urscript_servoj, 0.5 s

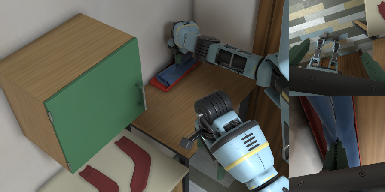R joints 101 57 117 44 77 67 51, 174 -863 80, 4 -10 -99, -49 87 -11, 2. L joints 118 1 -67 75 99 -116 78, 431 -31 414, -1 0 -100, 0 -100 0, 110. Torso joints 492. Base. Camera 747 514 1266, -19 -70 -69, -94 34 -8
servoj([1.7554, 0.9991, 2.0398, 0.7640, 1.3376, 1.1706, 0.8859]) # right
rq_move(249) # right
servoj([2.0519, 0.0252, -1.1716, 1.3085, 1.7242, -2.0172, 1.3698]) # left
rq_move(0) # left
set_torso([0.492])
set_base([0.000, 0.000, 0.0000])

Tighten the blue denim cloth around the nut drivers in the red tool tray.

servoj([1.6273, 1.0786, 2.1077, 0.5450, 1.2783, 1.3146, 1.0241]) # right
rq_move(253) # right
